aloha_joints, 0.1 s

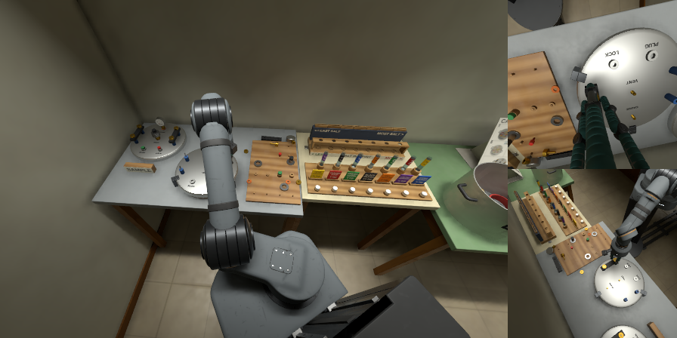R joints -45 64 51 81 -15 56 148, 589 -26 110, 0 0 -100, 2 100 0, 33. Torso joints 824. Base. Head -28 51. Camera 7 133 832, 55 -30 -78, -47 -88 0
[-0.794, 1.110, 0.887, 1.419, -0.263, 0.977, 2.588, 0.26, 0.824, 0.000, 0.000, 0.000, -0.490, 0.893]

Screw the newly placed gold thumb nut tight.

[-0.743, 1.051, 0.865, 1.469, -0.254, 0.943, 2.121, 0.26, 0.824, 0.000, 0.000, 0.000, -0.489, 0.892]
